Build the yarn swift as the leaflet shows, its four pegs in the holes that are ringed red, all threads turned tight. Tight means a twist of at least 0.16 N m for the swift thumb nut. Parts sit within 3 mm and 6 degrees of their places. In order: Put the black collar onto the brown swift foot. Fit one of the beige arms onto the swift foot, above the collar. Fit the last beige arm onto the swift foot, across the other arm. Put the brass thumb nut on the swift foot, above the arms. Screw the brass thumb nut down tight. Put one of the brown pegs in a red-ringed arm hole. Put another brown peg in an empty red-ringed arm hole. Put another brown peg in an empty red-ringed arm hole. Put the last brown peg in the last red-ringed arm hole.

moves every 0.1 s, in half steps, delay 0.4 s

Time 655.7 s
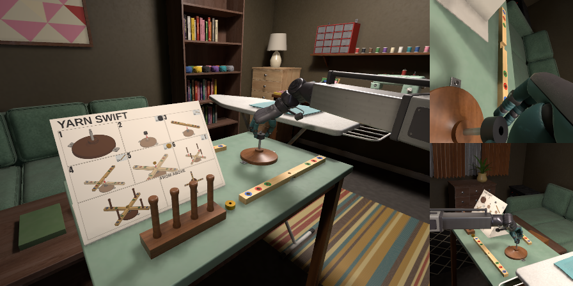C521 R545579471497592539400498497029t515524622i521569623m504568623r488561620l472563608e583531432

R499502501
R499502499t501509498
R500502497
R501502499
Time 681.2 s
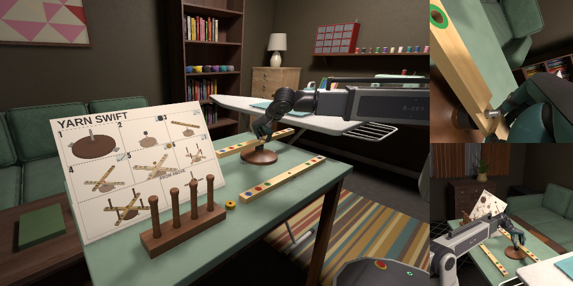C521 R550585475530590531431498572024t516529621i521569624m503568624r487561620l473561608e581536434

R501500501t501517494i500492499m500493498
Rt500499500i500499500m500499500
Ri500501500m500501500r500501500l500501500
hold
Rt500500499i500501500m500501500r500502500l500502500
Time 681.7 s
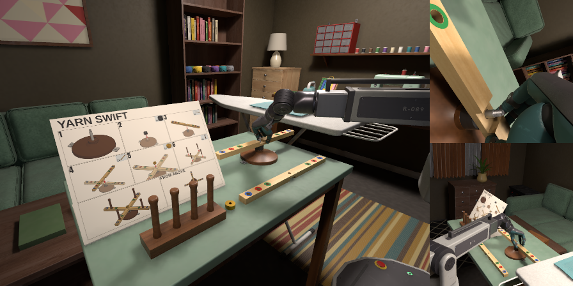C521 R550585476530590531431498572024t516529621i521569624m503568624r487561620l473561608e581537434

Ri500501500m500501500r500503500l500502500
Rt500496499i500505499m500505499r500507500l500506500
Rt499492500i500507499m501507499r500513500l500511500
Rt499491501i500507499m501509499r501512500l499515499
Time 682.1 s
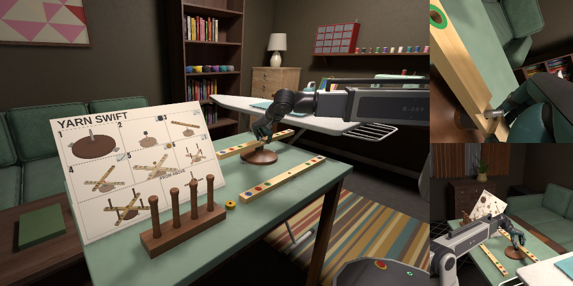C521 R550585475530590531431498572028t516527622i521570624m503570624r487562620l472562608e581537434

Rt499491501i500506500m501508500r500512500l500513499
Rt500495501m500504500l500509498
Rm500501500
R500490503
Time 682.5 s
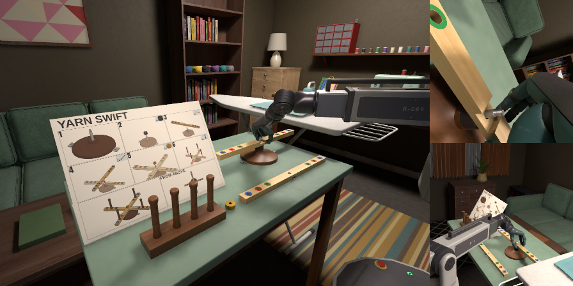C521 R550585475530590531431498572039t516521621i521576623m504575623r487572620l472570608e581537434

R500470503
R499458499500496500500
R495458497499486501500
R491466492497472503500
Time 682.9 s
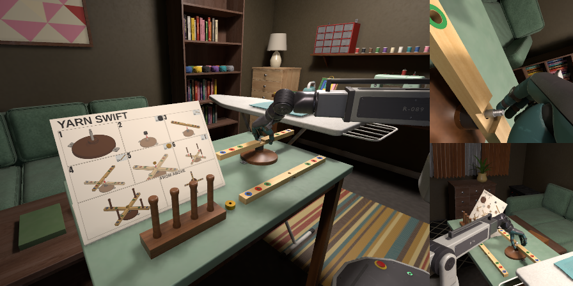C521 R550585475530590531431498572051t515515622i521580623m504581623r487580620l472581606e581537434

R487476488497458503500
R483484483496446501500
R481490479494442502500
R483494478494440502500
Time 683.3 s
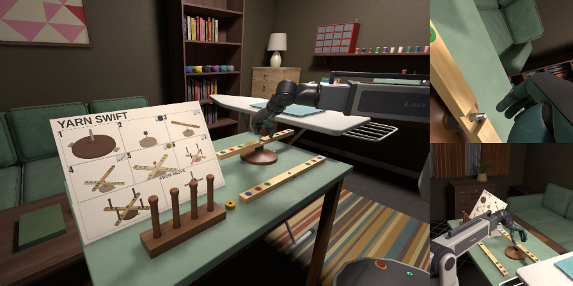C521 R549577475527591532426498567051t515515622i521581623m504581623r487581620l472582606e582531434

R486498478494440502500
R490500477493438501500
R493502474494438500500
R497504473497438500500
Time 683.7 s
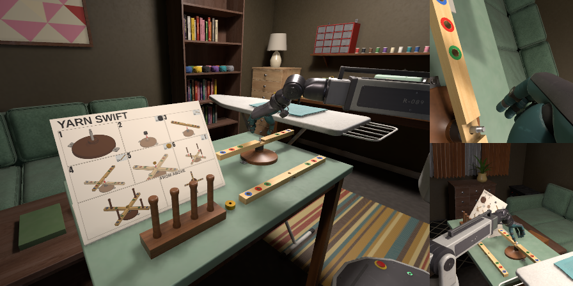C521 R545574470512592537406499534051t515515622i521581623m504581623r487581620l472582606e589527436

R502508469497440500500
R508510466497440500500
R512512465499438499500
R515512463499438499500
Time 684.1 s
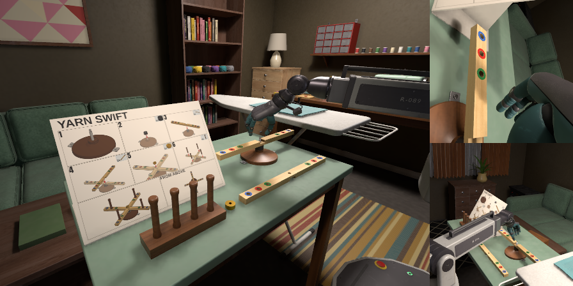C521 R542574465496593536401500490051t515515622i521581623m504581623r487581620l472582606e594527441

R517514461499438499500
R520514459499438499500
R522516459499438499500
R524518458500440500500
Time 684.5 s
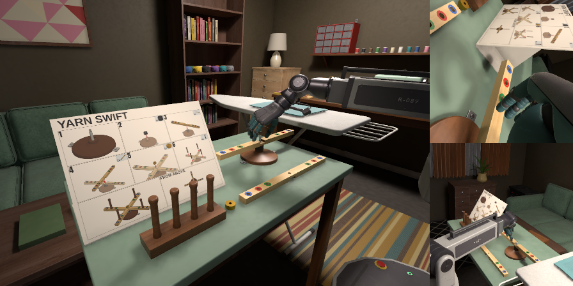C521 R544576457482593531415500448051t515515622i521581623m504581623r487581620l472582606e596528446

R522520459500440500500
R522520459499438499500
R522520459499438499500
R522520459499438499500
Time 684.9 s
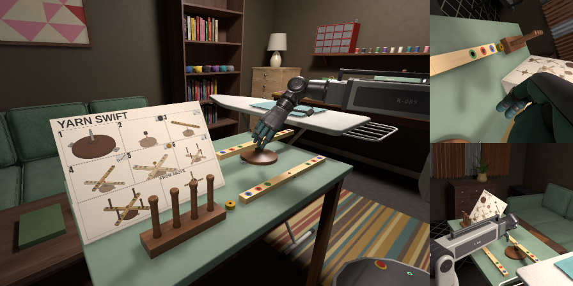C521 R547579448470593521446501416051t515515622i521581623m504581623r487581620l472582606e596530450

R521522460499438499500
R519524462499438499500
R518524463499440499500
R518524463499440499500
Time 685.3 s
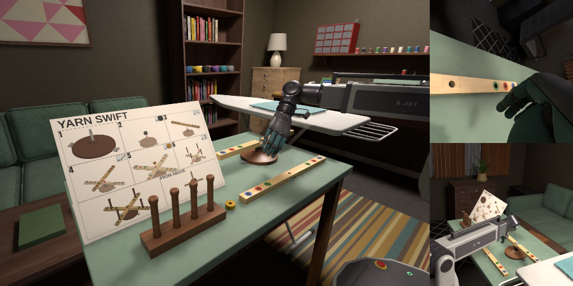C521 R551583438463593506487502401051t515515622i521581623m504581623r487581620l472582606e592533450

R516526464499440499500
R515522468499448499500
R510516478499460499500
R508510488499476499500
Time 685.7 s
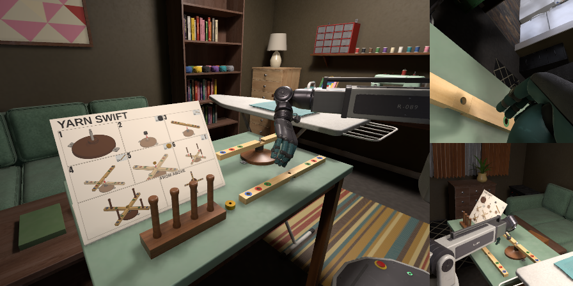C521 R555587429464593490531502405051t515515622i521581623m504581623r487581620l472582606e585537448

R503506495499490499500
hold
R500500503
hold
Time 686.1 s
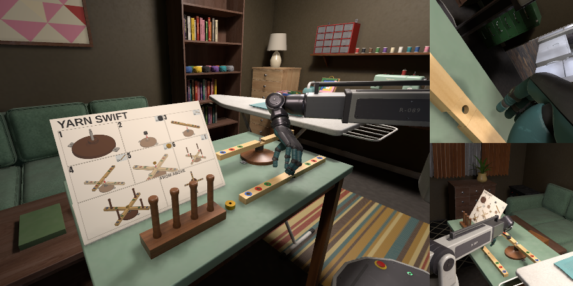C521 R558592422470593478561501421051t515515622i521581623m504581623r487581620l472582606e577541444

R500504503t500505500i500498500m500496500r500496500l500497501
R500514503i500497500m500495500r500495500l500496501
R501524504i500497500
R501532504i500497500
R501532504500502500500t500505499i500497500m500498500
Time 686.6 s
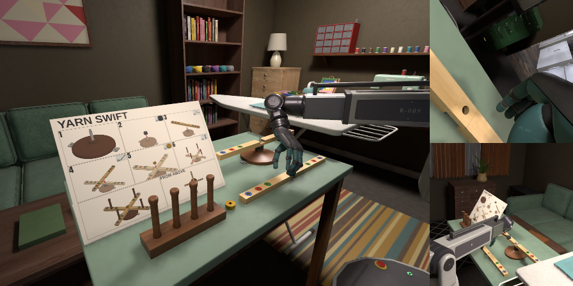C521 R558592421471593477563500422051t515515622i521580623m504580623r487581620l472582606e576541443

R500526503t499497500i500498500m500499500
R500516503t499500500
Rt500498500m500501500
hold
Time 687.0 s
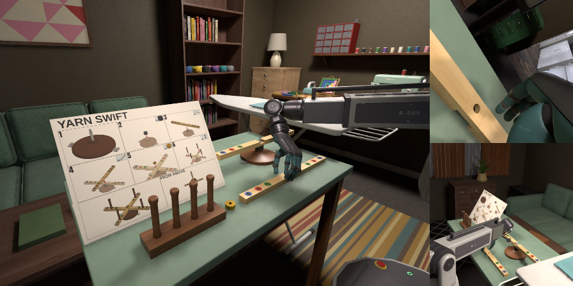C521 R558598422471593477563500422042t516520622i521577623m504576623r487576620l472578607e576545443

hold
Rt500503500i500495500m500496500r500496500l500497500
Rt500507500i500491500m500492500r500492500l500493501
Rt500510500i500488500m500489500r500490500l500490501
Rt500511500i500491500m500489500r500492500
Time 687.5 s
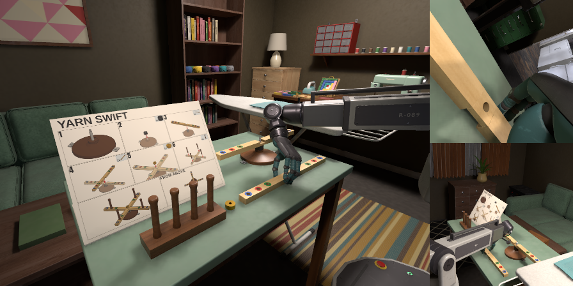C521 R558601422471593477562500422041t515520622i521575623m504576623r487576620l472578607e576548444

Rt500503500i500494499m500500499r500494500l500495500
Rt501512496i500491498m500497498r500495500l500494500
Rt503526489i500485496m500494496r501496499
Rt504535483i500479494m500490496r501494498
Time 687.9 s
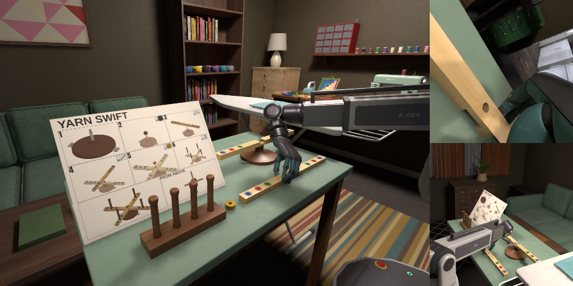C521 R558601422471593477562500422027t515526622i521568623m504568623r487567620l472570608e576548443

Rr501493498
Ri499478494m501490497r500494498l500499500
Rm501489497
Ri499477493
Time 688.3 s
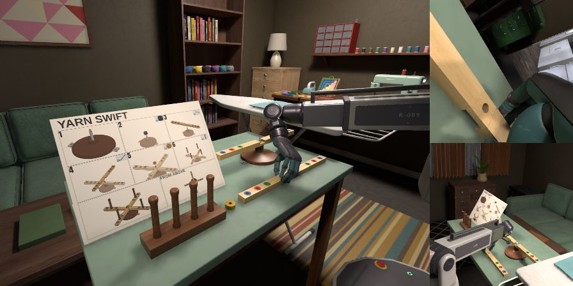C521 R558601422471593477563500422025t516527622i521566623m504567622r487565620l472563608e576548443

Rr501498499
hold
Rt502533484r500501500
hold
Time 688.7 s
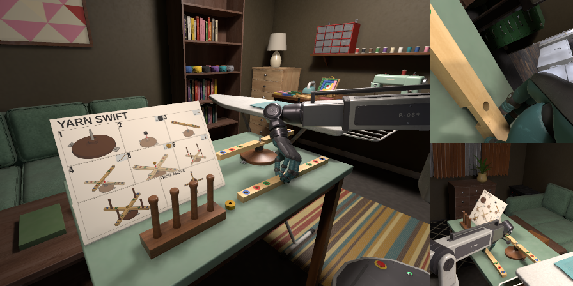C521 R558601422471593477562500422024t516528621i521567623m504567623r487562619l472562608e576548444

hold
Ri499486497l500504500
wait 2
R501502501t503532485i499484496m500487495
hold
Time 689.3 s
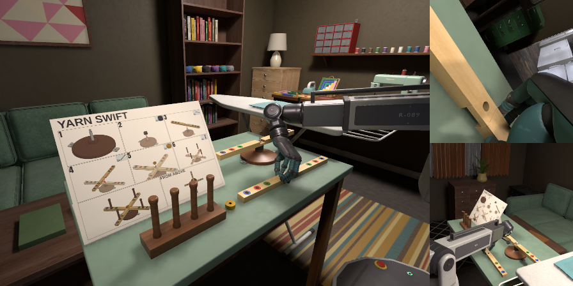C521 R558601422471593477562500422024t516528621i522567623m504567623r487561618l472562608e576548444

hold
hold
hold
hold
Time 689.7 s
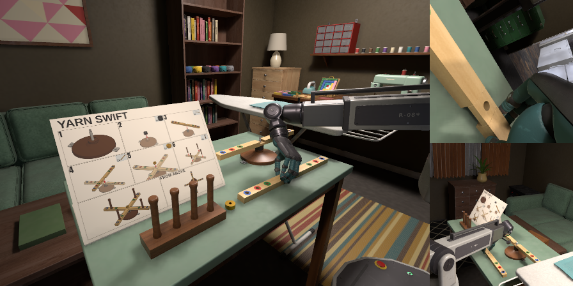C521 R558601422471593477563500422024t516529621i521568623m504568623r487562618l472566608e576548444

R500484503
R500466503500502500500
R502448509500508500500l500499500
R502438517500516500500
R502436530500526500500
R502438538499536501500
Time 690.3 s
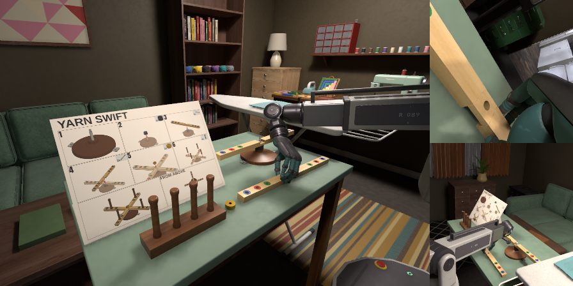C521 R558600422471593477563500422024t516529621i521568623m503568623r487562618l472566608e576547444

R499446544499540501500l500501500
R496454546500540500500
R491462550500540500500
R488466553500540500500
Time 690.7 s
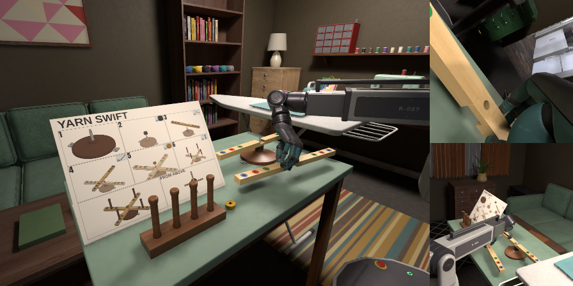C521 R558588425468593480553500415024t516529621i521568623m503568623r487562618l472565608e580538446

R484474554499540499500
R481478557499540499500
R478482557501540499500
R477486558501542499500
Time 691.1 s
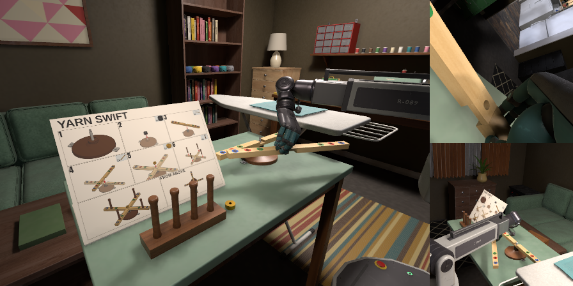C521 R557577435463593490526500403024t516529621i521568623m503568623r487562618l472566608e587529454

R474490558501540499500
R472492559500540500500
R472492559500540500500
R475494557500540500500
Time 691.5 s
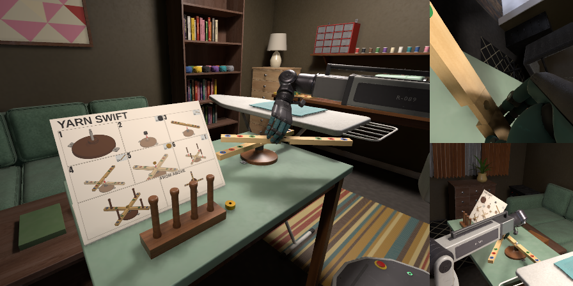C521 R553573447463593501496500400024t516529621i521568623m503568623r487562618l472566608e590525461

R475498557500540500500
R475500557500540500500
R475506554500540500500
R477512550501538501500
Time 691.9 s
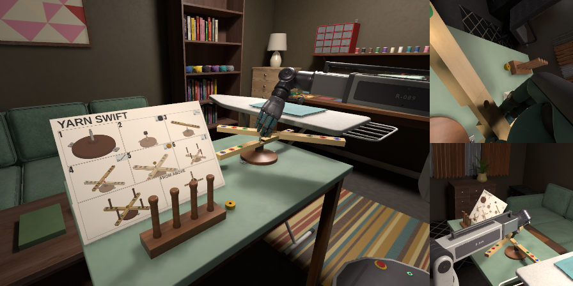C521 R547571460466593512467500406024t516529621i521568623m503568623r487562618l472566608e591524467

R482512540503530500500
R488510529501520499500
R493506514500510500500
hold
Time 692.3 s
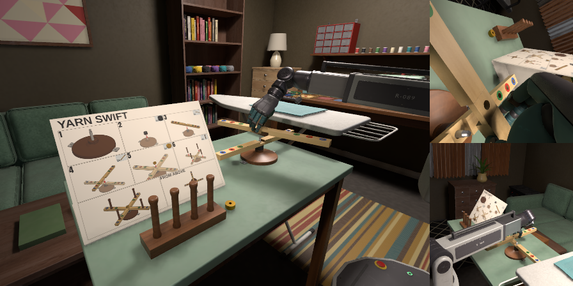C521 R542571472471593521441500420024t516529621i521568623m503568623r487562618l472566608e590524471

hold
hold
R504504504499500501500
R505508506498502504500
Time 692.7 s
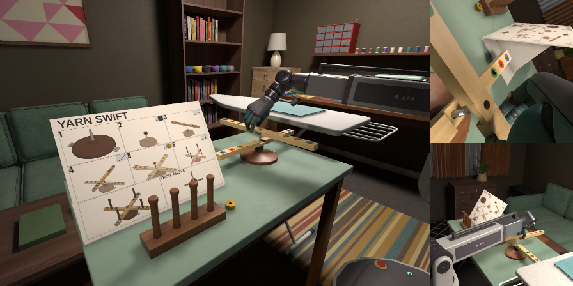C521 R539574478475593526428500430024t516529621i521569623m503568623r487562618l472566608e589526472

R507510507497502505500
R504510507
R501514504499500501500
R501516501499500501500
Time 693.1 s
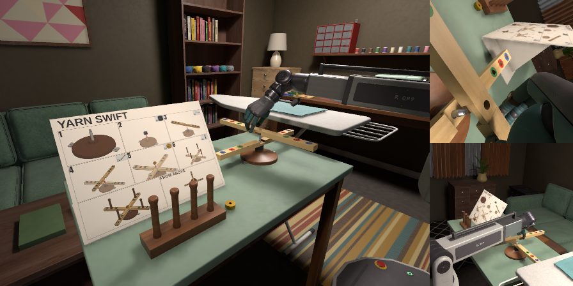C521 R539574478475593526428500430024t516529621i521569623m503568623r487562618l472566608e590526472

R501516501
R501514501
R501510501
R501506501
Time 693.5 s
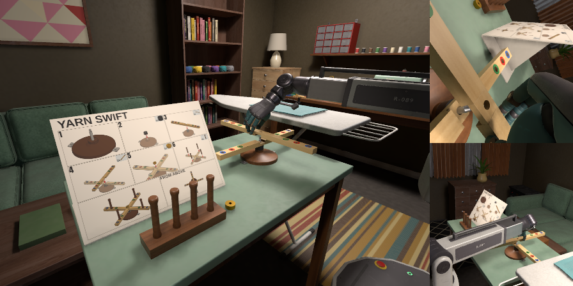C521 R540577479472593525428497431024t516529621i521569623m503568623r487562618l472566608e591529473

R500504503
hold
R499502501
R500502500
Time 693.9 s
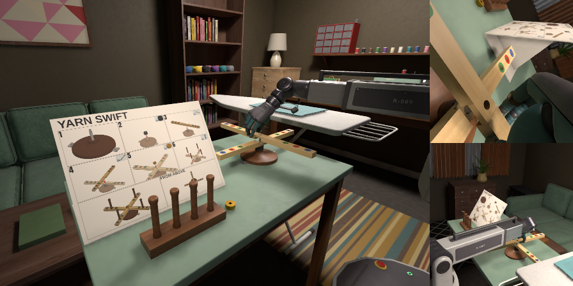C521 R540580479472593525428496431024t516529621i521569623m503568623r487562618l472566608e592532473

R501502499
R503502500
R501502501
R501504504
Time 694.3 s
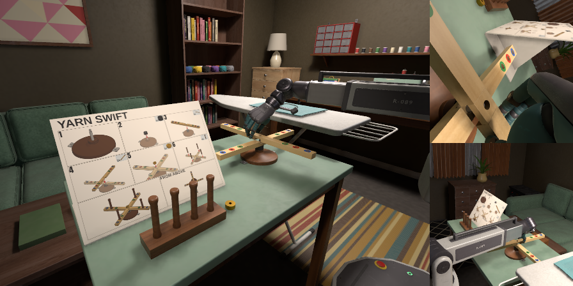C521 R540581479472593525428496431024t516529621i521568623m503568623r487562618l472566608e591533473

R500506503
R501504501
hold
R501500501
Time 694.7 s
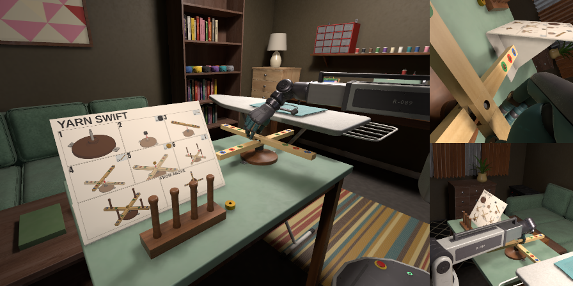C521 R540582479472593525428496431024t516529621i521569623m503568623r487562618l472566608e592534473

R501500501
R501500501
R503500503
R501500504
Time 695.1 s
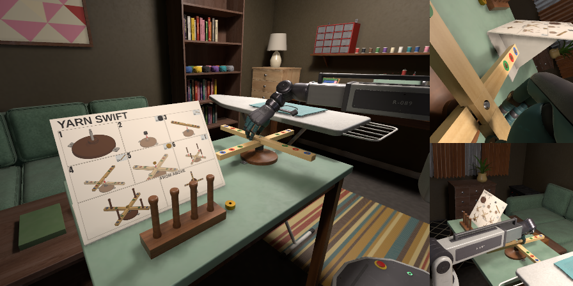C521 R540583479472593525428496431024t516529621i521569623m503568623r487562618l472566608e592535473

R499500501
hold
R500500500
R501500499
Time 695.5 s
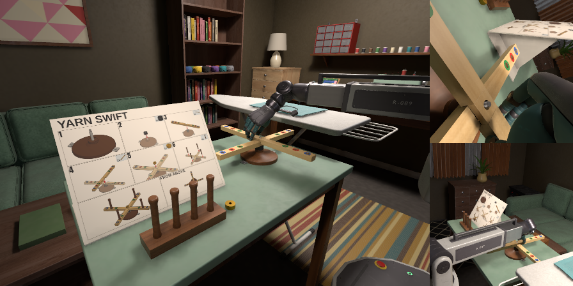C521 R540583479472593525428496431024t516529621i521569623m503568623r487562618l472566608e592535473

R503500500
R504500502
R503502503
R500506503
R500508503
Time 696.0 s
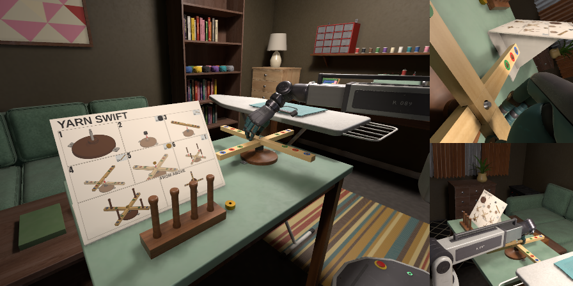C521 R540583479472593525428496431024t516529621i521569623m503568623r487562618l472566608e592535473

R500506503
R501504501500502500500
R501500501500504500500
R503498503500506500500
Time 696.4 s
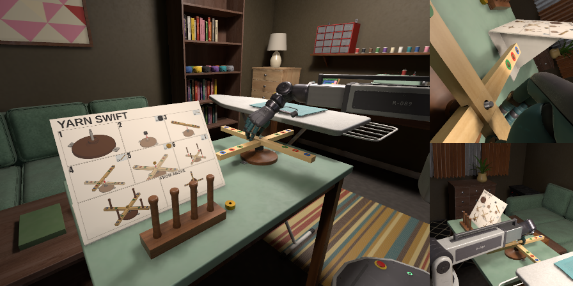C521 R540584479472593525428496431024t516529621i521569623m503568623r487562618l472566608e592536473

R503498503499506499500
R503500503499506499500
hold
R500500500500498500500
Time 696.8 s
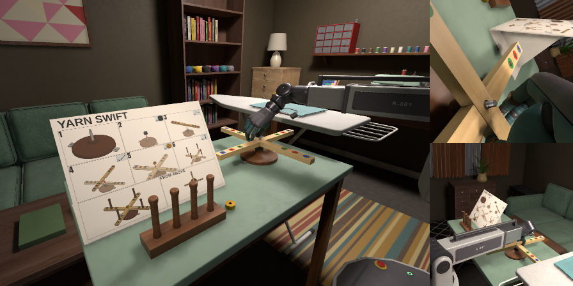C521 R540585479472593525427497432024t516529621i521569623m503568623r487562618l472566608e592537473

R500500500500494500500
hold
hold
Rt502524490i500487497m501490496l500499500
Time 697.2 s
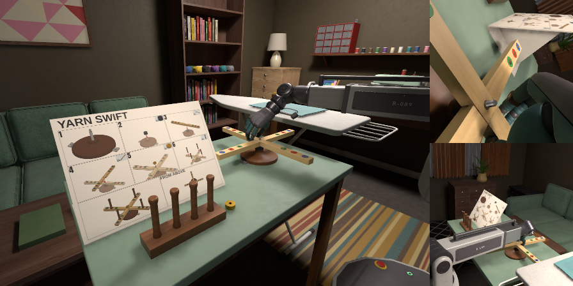C521 R540585480474593526424497435024t516529621i521569623m503568623r487562618l472566608e592537472

Rt500509497i500496499m500497499l500499500
Rt500499500i500501500m500501500l500501500
Rr500501500
Rt500499500r500502500l500502500
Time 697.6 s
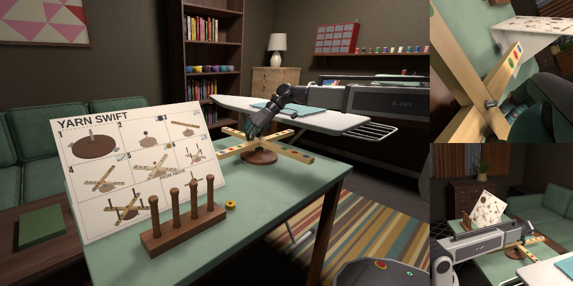C521 R540586479473593526426497433024t516529621i521569623m503568623r487562618l472566608e592537472

Ri500501500m500501500l500502500
Rt500498500i500503500m500503500r500504500l501504500
Rt499493500i500505500m500506500r500509501l501505499
Rt499491500i500507499m500508499r500512501l501510499
Rt499490500i500508499m500509499r500513501l500512498
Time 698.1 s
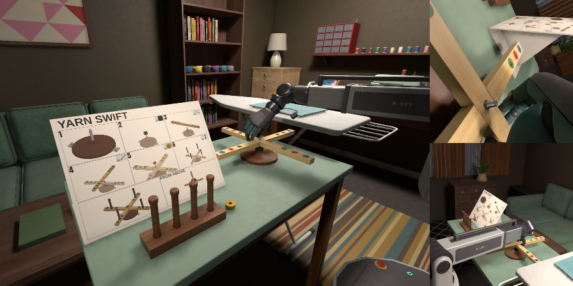C521 R540586479473593526426497433029t516527621i521571623m504570624r487563618l472567608e592537472

Ri500505500m500505500
Rt500497501r500505500
R500498503
R500482503
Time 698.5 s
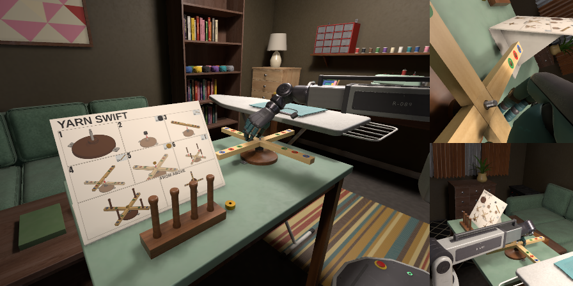C521 R540586479473593526426497433042t515520621i521577623m503577623r487573619l473575608e592537472

R501466501
R501458501
R501462501
R501476501
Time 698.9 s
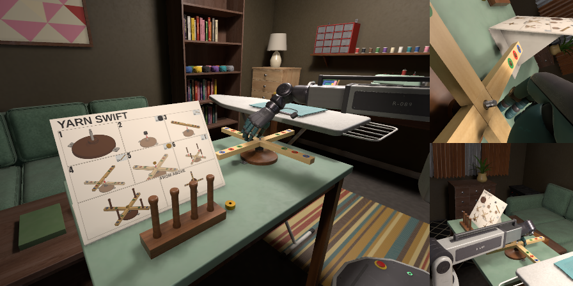C521 R540585479473593526426497433051t515515622i521581623m503581623r487580619l473582606e592537472

hold
hold
hold
hold
